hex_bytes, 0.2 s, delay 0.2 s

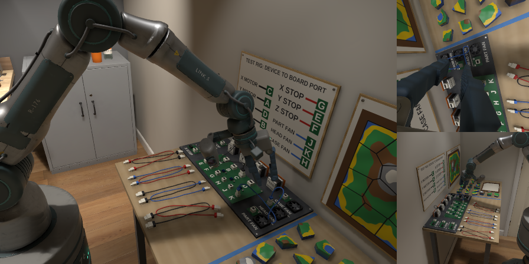R 207 494 609, 40 91 -9, -91 41 10, 29. Base. Camera 628, 2 49 87, 100 -5 0

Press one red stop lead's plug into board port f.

7EB8957B890494D557AD5800800800
